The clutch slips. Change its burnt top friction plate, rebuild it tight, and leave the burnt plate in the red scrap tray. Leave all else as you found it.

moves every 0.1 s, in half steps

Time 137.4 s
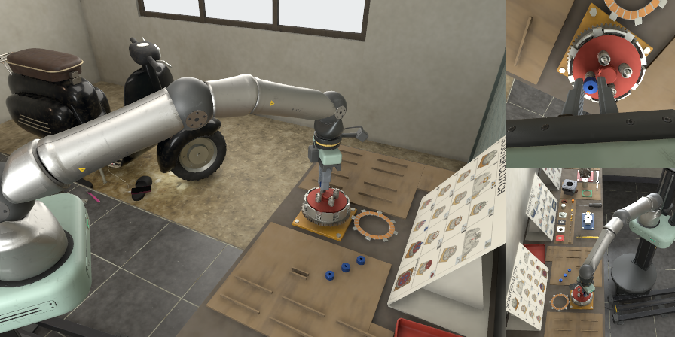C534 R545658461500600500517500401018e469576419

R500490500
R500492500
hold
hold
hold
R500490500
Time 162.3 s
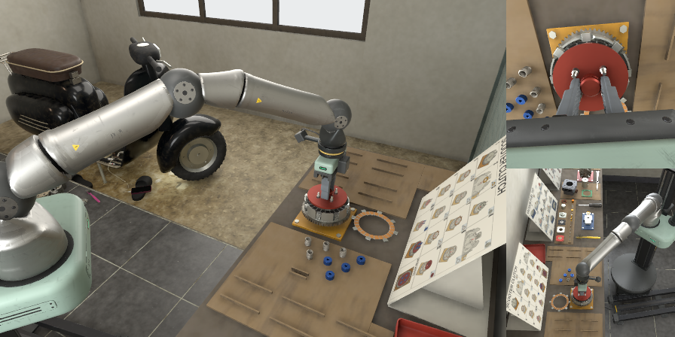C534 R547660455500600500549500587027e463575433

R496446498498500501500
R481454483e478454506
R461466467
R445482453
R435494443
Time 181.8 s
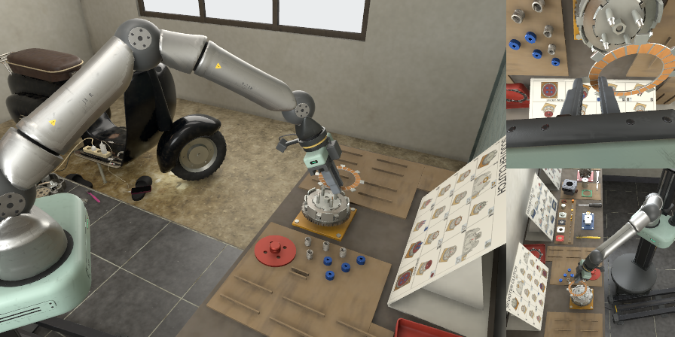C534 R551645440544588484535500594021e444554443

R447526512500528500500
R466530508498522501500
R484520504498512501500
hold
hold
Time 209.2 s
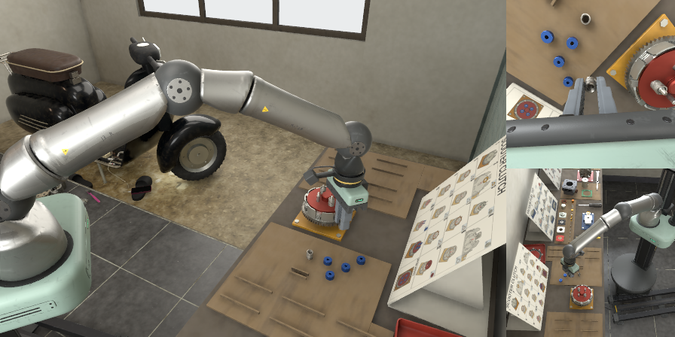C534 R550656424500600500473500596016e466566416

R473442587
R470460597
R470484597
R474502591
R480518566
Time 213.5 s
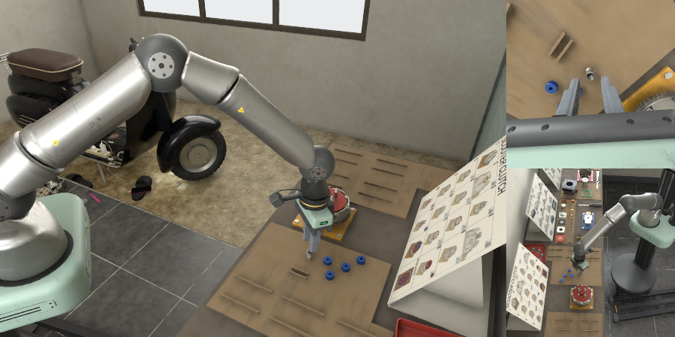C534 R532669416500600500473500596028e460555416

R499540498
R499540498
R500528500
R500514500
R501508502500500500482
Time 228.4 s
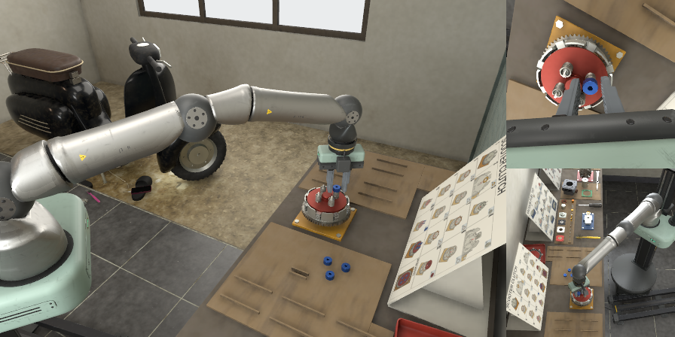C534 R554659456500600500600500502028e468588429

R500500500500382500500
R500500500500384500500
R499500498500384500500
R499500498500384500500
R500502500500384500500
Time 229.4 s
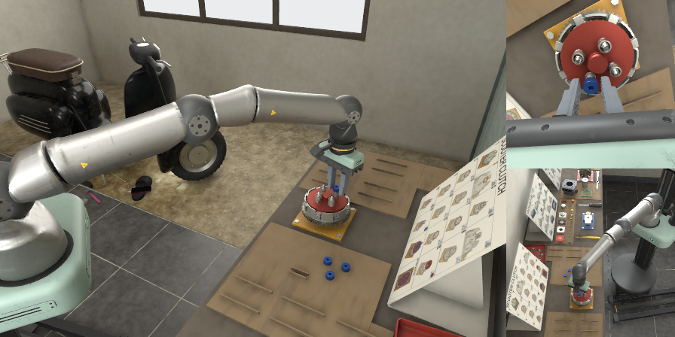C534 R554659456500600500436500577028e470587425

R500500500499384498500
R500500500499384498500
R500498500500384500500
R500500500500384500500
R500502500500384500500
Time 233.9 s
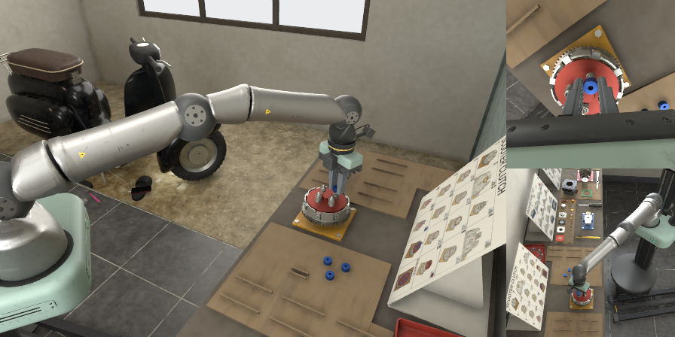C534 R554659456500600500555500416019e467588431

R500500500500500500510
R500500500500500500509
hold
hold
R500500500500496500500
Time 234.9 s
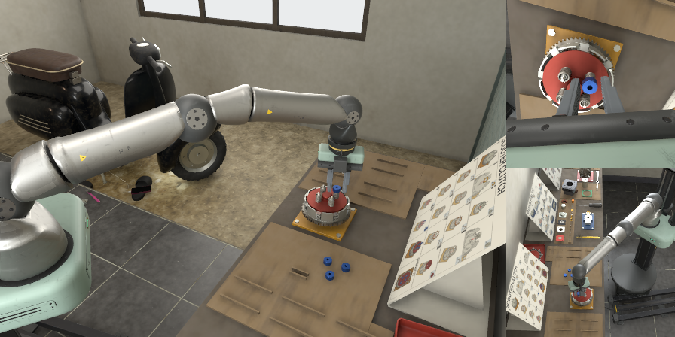C534 R554659456500600500600500491028e468588429

R498500501500384500500
R500500500500384500500
R500500500500384500500
R500502500500384500500
R500500500500384500500e500500500
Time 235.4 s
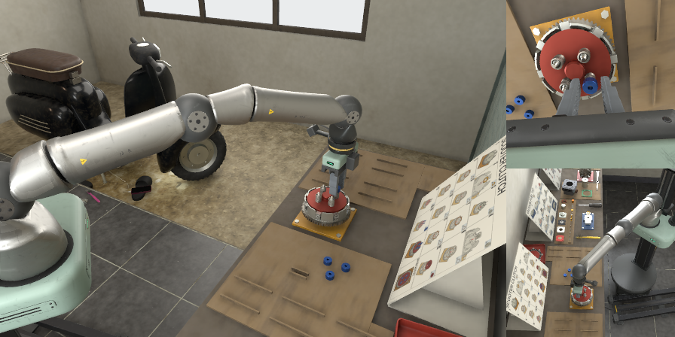C534 R554659456500600500551500586028e469587427

R500500500500384500500
R498500501500384500500
R499500498500384500500
R500500500500384500500
R500500500500384500500
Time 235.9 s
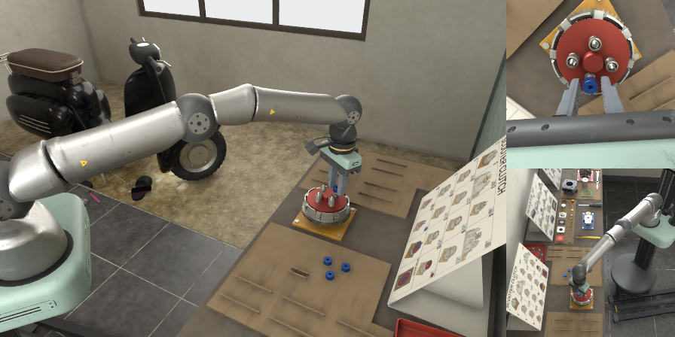C534 R554659456500600501455500589028e469587426

R500500500499384498500
R500500500499384498500
R500500500498384501500
R502500499500384500500
R500500500500384500500
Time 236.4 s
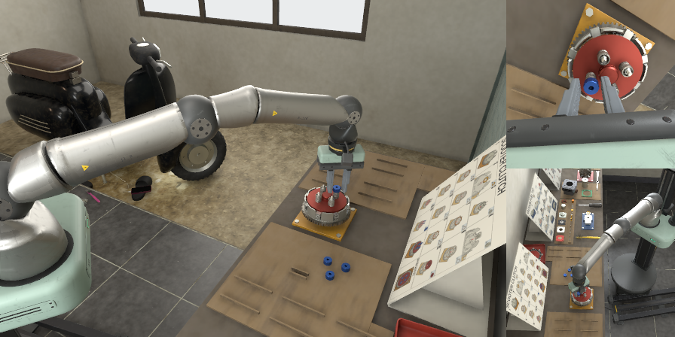C534 R554659456500600500401500486028e470587424

R500498500500384500500
R500502500500384500500
R500502500500384500500
R500500500500384500500
R500500500500384500500
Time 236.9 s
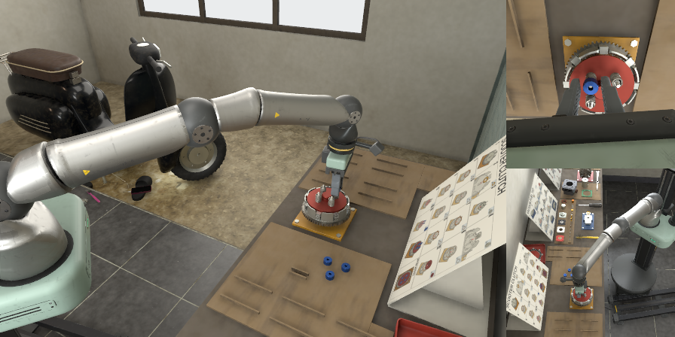C534 R554659456500600500470500405028e471587422

R500500500500388500500
R500500500500424500500
R500500500500470500486
hold
hold
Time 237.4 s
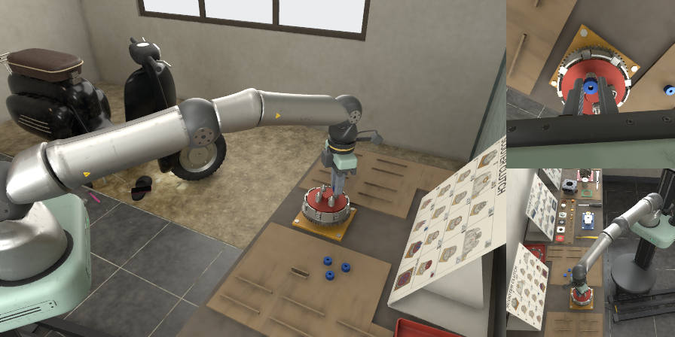C534 R554659456500600500515500401018e471587421

hold
R500500500500504500500
R500500500502542499493
R500500500502588499504
R500500500500610500500
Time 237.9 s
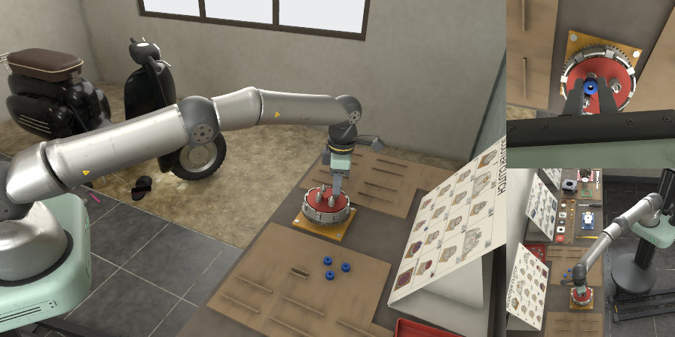C534 R554659456500600500471500404018e471586422

R500500500500616500500
R500500500500616500500
R500500500500616500500
R500500500500616500500
R500500500500616500500
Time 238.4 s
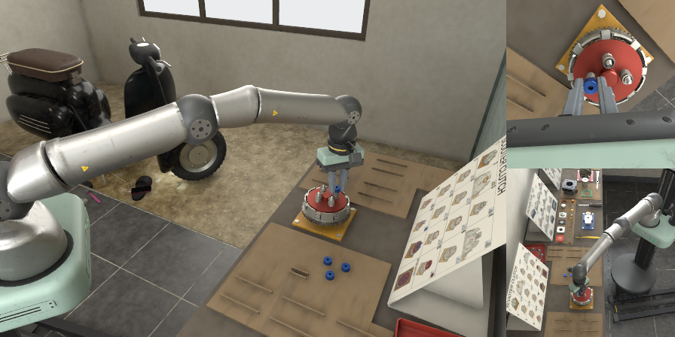C534 R554659456500600500401500485018e470586424

R500500500500616500500
R500500500500616500500
R500500500500616500500
R500500500500616500500
R500500500500616500500
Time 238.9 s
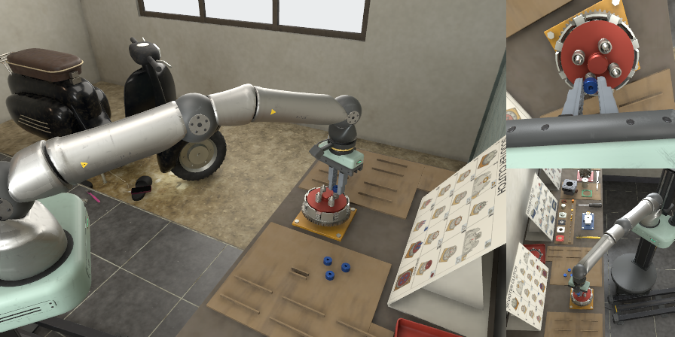C534 R554659456500600500444500583018e469586425

R500500500500616500500
R500500500500616500500
R500500500500616500500
R500500500500616500500
R500500500500616500500
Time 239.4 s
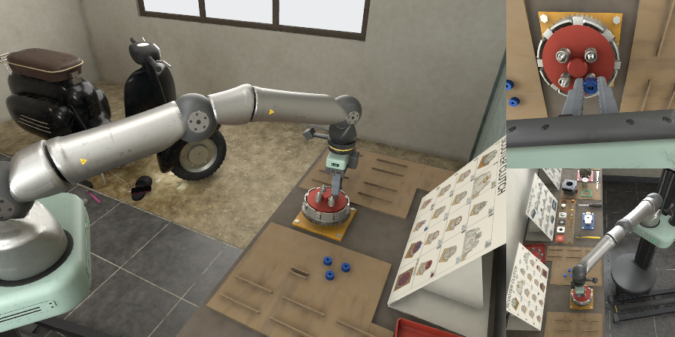C534 R554659456500600500550500586018e469587427

R500500500500616500500
R500500500500616500500e494504510
R500500500500616500500
R500500500500616500500
R500500500500616500500
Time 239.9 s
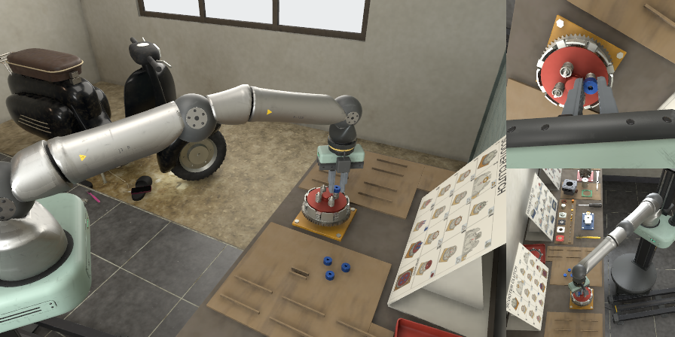C534 R554659456500600500600500492018e468588429

R500500500500618500500
R500498500500616500500
R500498500500612500500
R500498500500576500500
R500498500500530500500
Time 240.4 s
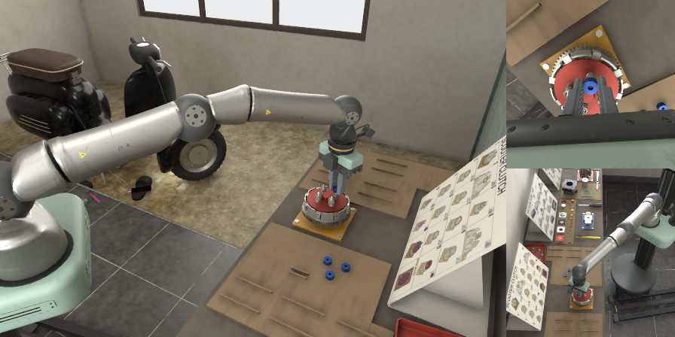C534 R554659456500600500555500417018e468589430

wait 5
R500496500
hold
hold
R500496500499500498510
hold
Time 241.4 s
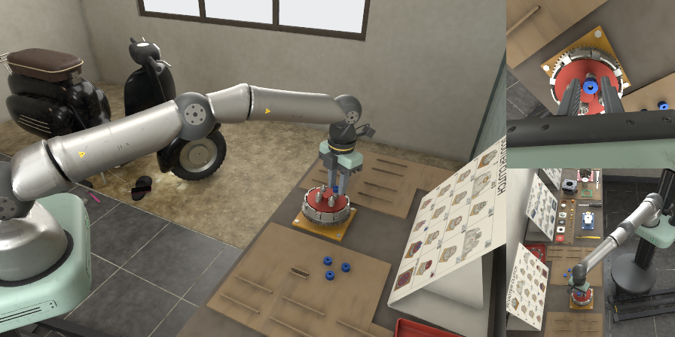C534 R554658456501600500555500416028e467588431

hold
hold
R500502500500482500500
R500502500500436500500
R500500500500398500500
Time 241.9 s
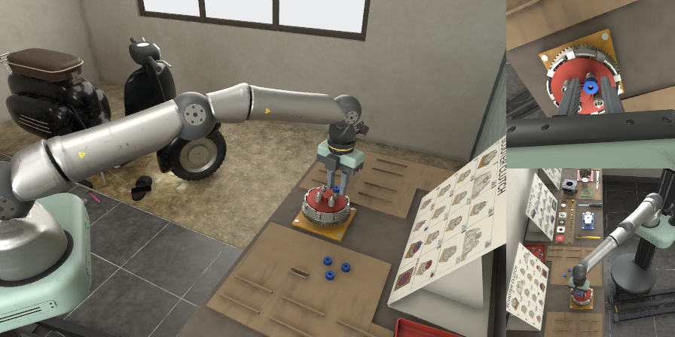C534 R554659456501600500572500431028e467588431

R500500500500386500500
R500500500498384501500
R500500500498382501500
R500500500500382500500
R500500500500384500500
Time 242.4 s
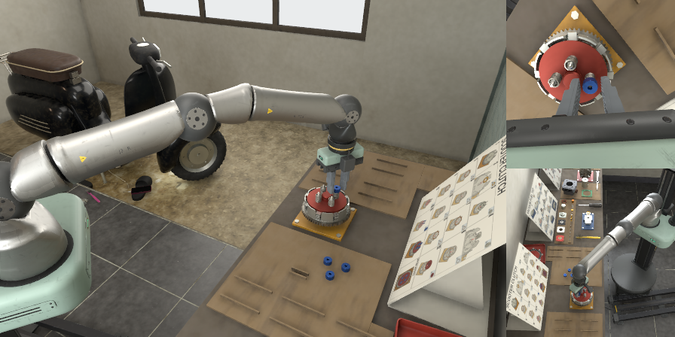C534 R554658456501600500589499546028e468587429

R499500498500386500500
R499500498500384500500
R500500500500382500500
R501500502498384501500e500510500
R500500500498384501500
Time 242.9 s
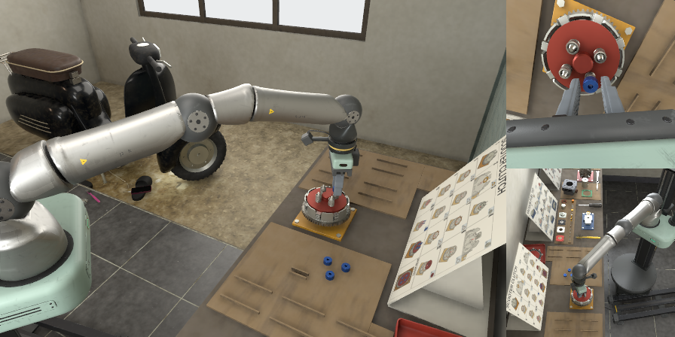C534 R554658456500600500498500600028e469587427

R498500501500384500500
R500500500500384500500
R500500500500384500500
R500500500500384500500
R499500498500384500500
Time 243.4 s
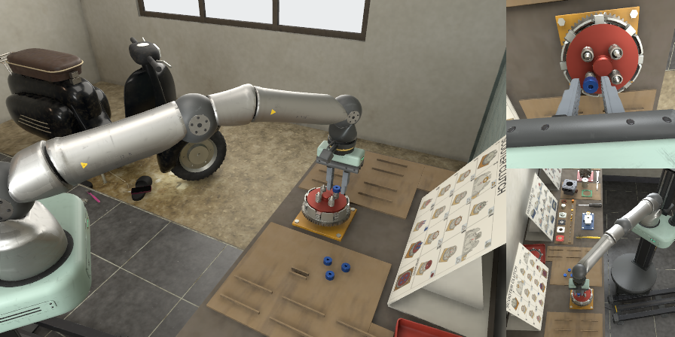C534 R554658456500600500409500541028e469586425

R500500500500384500500
R502500499500384500500
R500500500500384500500
R500500500499384498500
R500500500499386498500
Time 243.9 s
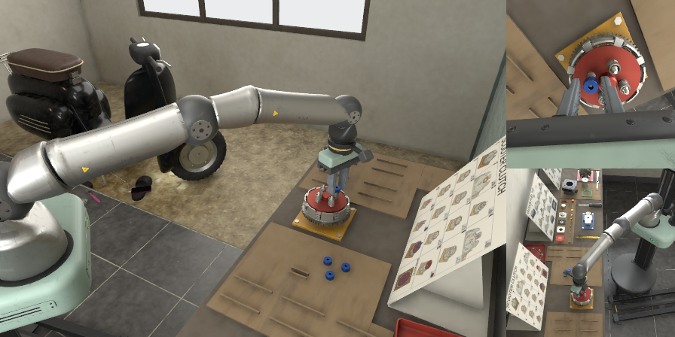C534 R554659456500600500423500436028e470586423

R500500500500384500500
R500500500500382500500
R500500500500384500500
R500500500500404500500
R500500500500448500500
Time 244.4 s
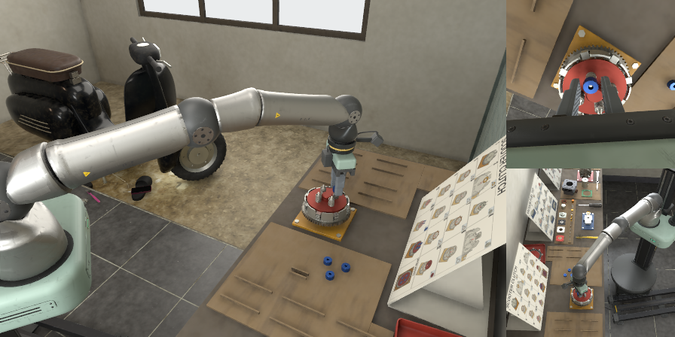C534 R554659456500600500512500401028e471587421

R500500500500486500486
hold
hold
hold
R500500500500518500492
R500502500500564500500
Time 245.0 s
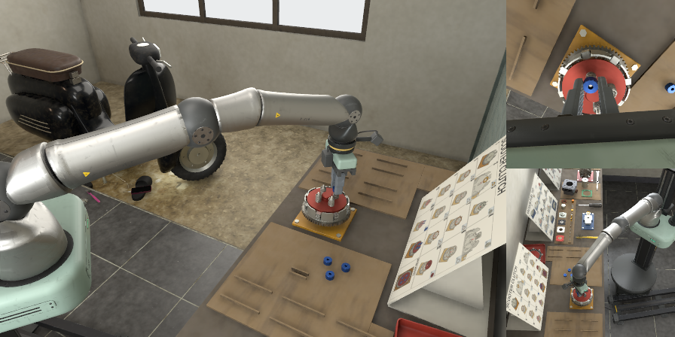C534 R554658456500600500513500401019e471587421

R500502500500602500500
R500502500500616500500
R500500500500616500500
R500500500500616500500
R500500500500616500500
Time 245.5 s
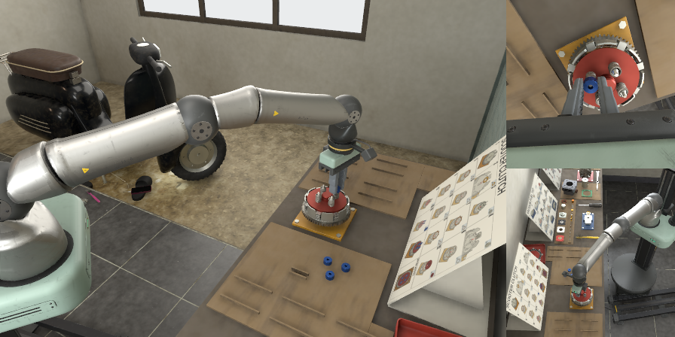C534 R554658456500600500417500444019e470586423

R500500500500616500500
R500500500500616500500
R500500500500616500500
R500500500500616500500
R500500500500616500500
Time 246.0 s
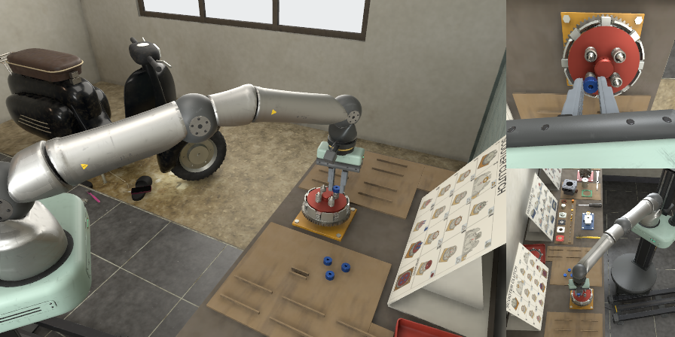C534 R554658456500600500414500551019e469586425

R500500500500616500500
R500500500500616500500
R500500500500616500500
R500500500500616500500
R500500500500616500500
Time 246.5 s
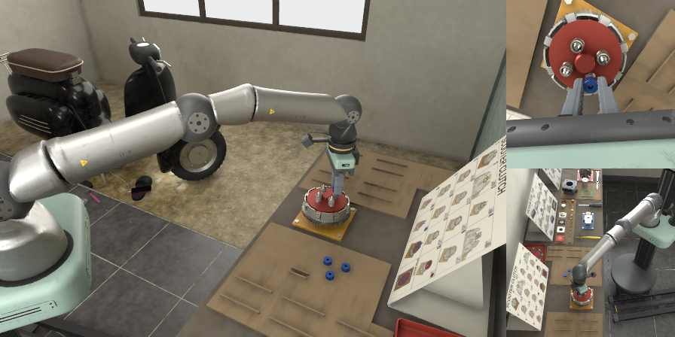C534 R554659456500600500497500600019e469587427

R500500500500616500500
R500500500500616500500
R500500500500616500500
R500500500500616500500
R500500500500616500500e491502512
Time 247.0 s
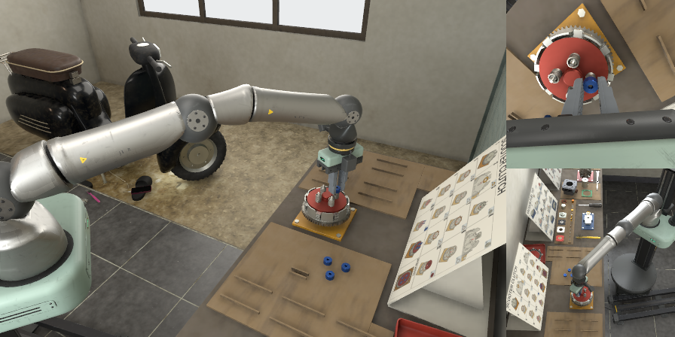C534 R554659456500600500593500536019e468588428

R500500500500616500500
R500500500500616500500
R500500500500618500500
R500500500500616500500
R500500500500598500500
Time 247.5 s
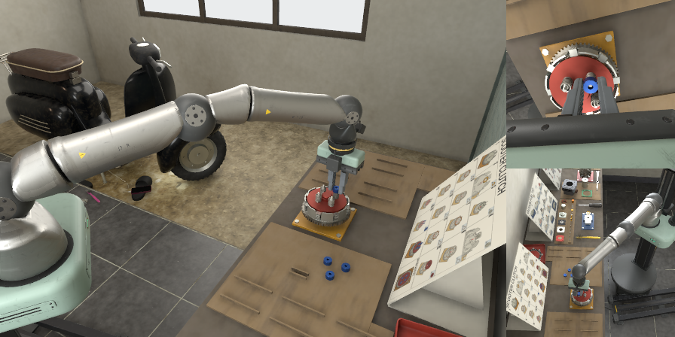C534 R554659456500600500573500432019e467588431

R500500500500554500500
hold
R500500500500500500504
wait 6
R500502500
hold
hold
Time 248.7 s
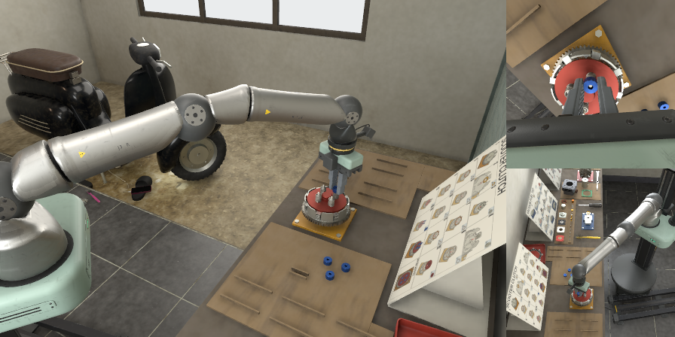C534 R554659456500600501555501417018e467589431

R500502500499500498510
hold
hold
R502498499500500500500
R500500500500482500500
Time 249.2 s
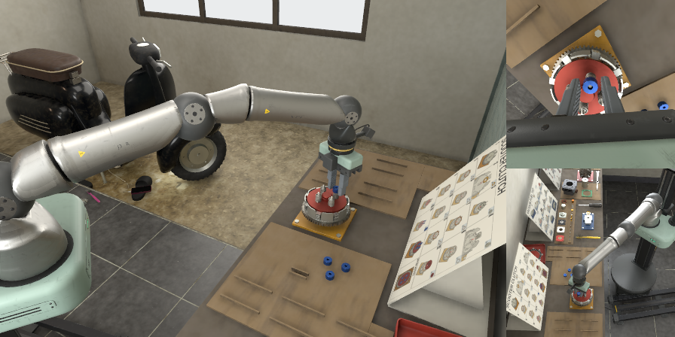C534 R554659456501600500555500417028e467588431

R500500500500436500500
R501500502500398500500
R500500500500386500500
R500500500498384501500
R500498500500384500500
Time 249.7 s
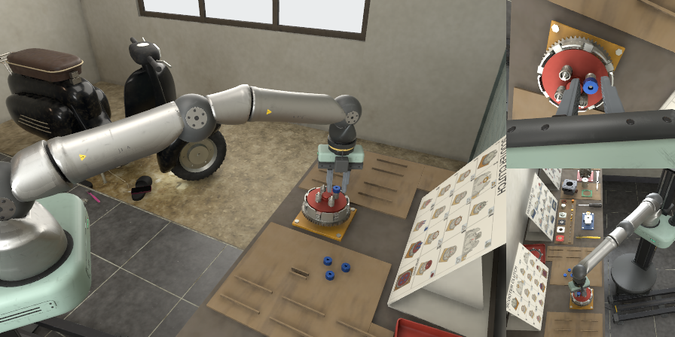C534 R554659456500600500600500502028e468588429

R500502500500384500500
R500500500500384500500
R500500500500384500500
R501500497500384500500
R500500500500384500500
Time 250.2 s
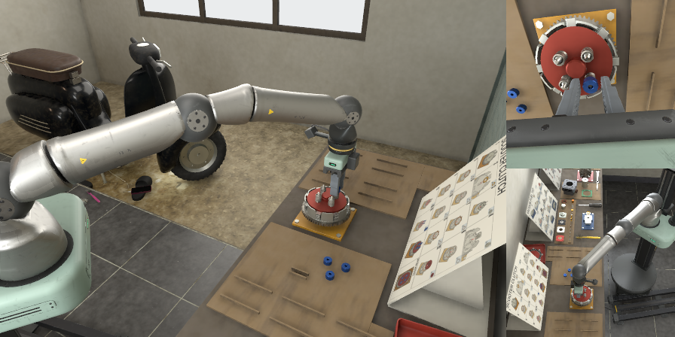C534 R554659456500600500541500591028e469587428

R500500500500384500500
R500500500500386500500
R500500500500384500500
R500502500500384500500
R498500501500384500500
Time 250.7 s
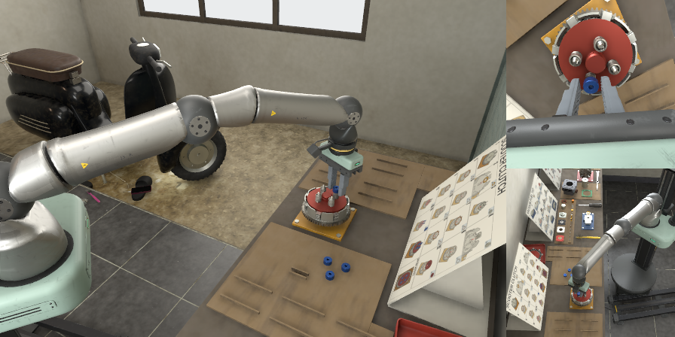C534 R554659456500600501436500577028e470587425

R498498501499384498500
R500500500499386498500
R500500500500384500500
R502500499500384500500
R500500500500384500500
